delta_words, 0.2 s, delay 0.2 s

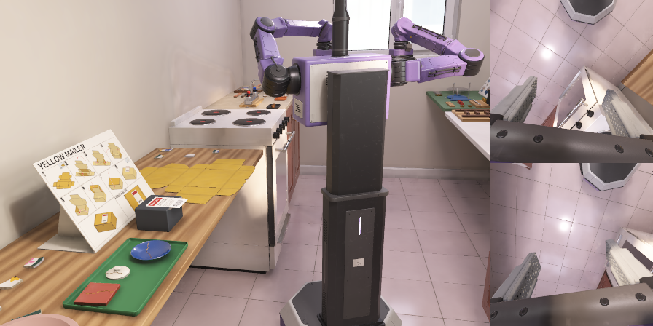R 694 249 2009, 0 100 0, -98 0 -19, 94. L 359 239 2066, 0 100 0, -98 0 -19, 94. Base. Camera 1439, -1 30 95, 100 5 0

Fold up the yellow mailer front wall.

R left 1 up 1 tipaway 0 L left 1 near 1 tipaway 0 B488499636
